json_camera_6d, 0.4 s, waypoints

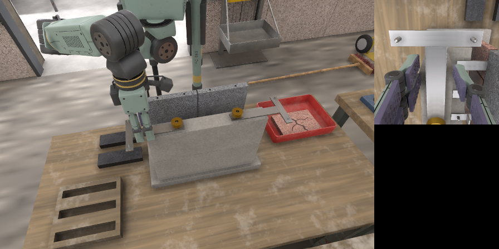R -110 8 576, 4 66 75, -19 -73 66, 42. Base. Camera 711, -4 -66 -75
{"arm": {"position": [-0.110, 0.008, 0.576], "rotation": [-0.981, 0.166, -0.095, -0.188, -0.730, 0.657], "gripper": 0.042}, "base": [0.000, 0.000, 0.000]}

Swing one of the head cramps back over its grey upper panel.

{"arm": {"position": [-0.110, 0.009, 0.577], "rotation": [-0.981, 0.166, -0.096, -0.188, -0.731, 0.656], "gripper": 0.032}, "base": [0.000, 0.000, 0.000]}
